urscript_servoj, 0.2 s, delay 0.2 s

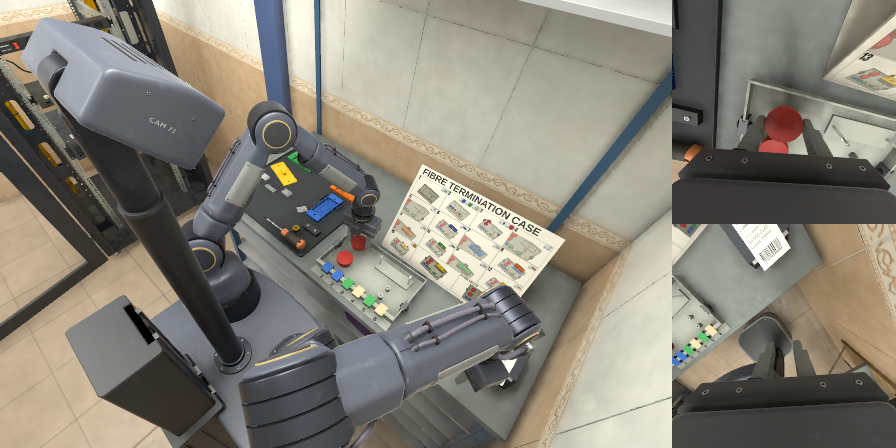R joints 12 -18 -13 115 -23 75 9, 241 -400 251, 0 0 -100, -50 -86 0, 26. L joints -29 49 -7 94 -18 47 49, 466 24 56, 0 0 -100, 20 -98 0, 52. Torso joints 574. Base. Camera -74 -364 902, 48 44 -76, 69 -72 2
servoj([0.2167, -0.3141, -0.2339, 2.0003, -0.4010, 1.3075, 0.1592]) # right
rq_move(195) # right
servoj([-0.5000, 0.8616, -0.1219, 1.6390, -0.3156, 0.8168, 0.8516]) # left
rq_move(134) # left
set_torso([0.574])
set_base([0.000, 0.000, 0.0000])

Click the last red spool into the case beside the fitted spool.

servoj([-0.4958, 0.8639, -0.1226, 1.6381, -0.3163, 0.8144, 0.8479]) # left
rq_move(155) # left
set_base([0.000, 0.000, 0.0005])
